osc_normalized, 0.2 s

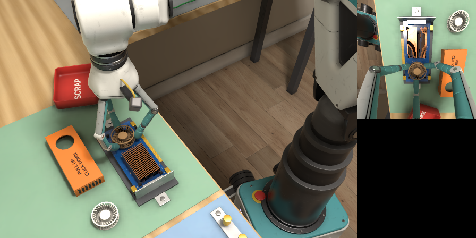R 471 -64 37, 0 0 -100, 98 -22 0, 41, tips 0 -25 198, 24 15 199, -24 13 199. Camera 488 399 630, -18 -61 -77, -96 27 0

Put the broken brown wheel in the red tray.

[0.016, -0.050, 0.089, 0.002, 0.004, -0.056, 0.70, 0.000, 0.000, 0.000, -0.009, -0.008, -0.002, 0.007, -0.001, -0.002]
